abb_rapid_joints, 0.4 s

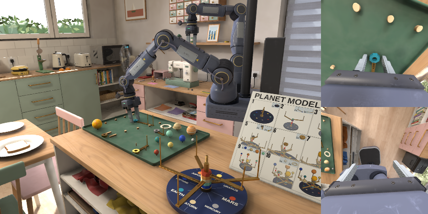R joints -19 6 15 91 -18 94 34, 354 -132 1247, 0 0 -100, 0 -100 0, 110. L joints 9 55 -15 74 -14 57 -15, 513 357 861, -20 2 -98, -12 -99 0, 44. Torso joints 576. Base. Camera -215 1416 1317, 45 -85 -29, -89 -46 -3
T_ROB_R: MoveAbsJ [-18.9,6.0,14.7,91.0,-18.2,94.4,34.0], vmax, fine, tool0;
T_ROB_R: g_MoveTo 110.0;
T_ROB_L: MoveAbsJ [9.0,54.7,-15.0,74.2,-13.7,57.2,-15.4], vmax, fine, tool0;
T_ROB_L: g_MoveTo 43.9;
Set_torso [576.3];
Set_base [0.0,0.0,0.0];

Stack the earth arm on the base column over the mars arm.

T_ROB_L: MoveAbsJ [8.9,54.7,-14.9,74.4,-13.8,57.1,-15.6], vmax, fine, tool0;
T_ROB_L: g_MoveTo 3.9;
Set_base [-0.1,-0.1,0.0];
